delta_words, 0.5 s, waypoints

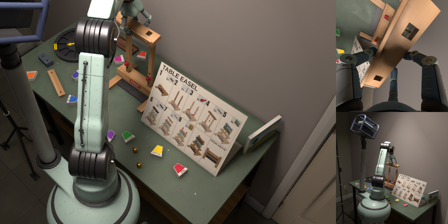R -130 937 1099, 12 98 14, 65 -19 74, 58, tips 0 -45 146, 26 21 145, -25 21 144. Base. Camera 1304, 0 81 58, 100 0 0

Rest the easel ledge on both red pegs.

R right 12 down 34 away 15 tipnear 5 cw 1 tipleft 5 close 15t500522495i489487495m510487496 B500500500
